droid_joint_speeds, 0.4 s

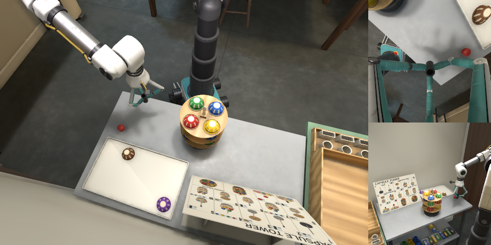R joints 48 89 -81 122 -111 63 -37, 273 -373 106, -1 0 -100, -25 -97 1, 18, tips 0 -14 166, 13 8 167, -14 8 167. Torso joints 488. Base. Camera 764 -328 879, -40 10 -91, 27 96 -1

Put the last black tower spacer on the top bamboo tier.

[0.51, -0.46, 0.03, -0.05, 0.19, 0.58, 0.22, 0.98, 0.000, 0.000, 0.000, 0.000, 0.000, 0.000, 0.000, 0.000, 0.000, -0.001, 0.000, 0.000, 0.000]
